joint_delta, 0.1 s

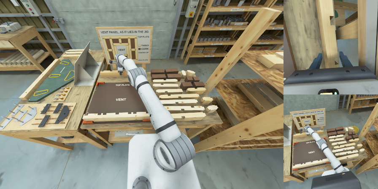R joints -24 73 35 0 49 -67, 832 342 65, 36 16 -92, 93 -2 36, 57. Torso joints 543. Base. Head -2 52. Camera -1 147 718, 62 -2 -79, -4 -100 0

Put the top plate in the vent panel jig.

R500529461500509500500 B500500500 E500499
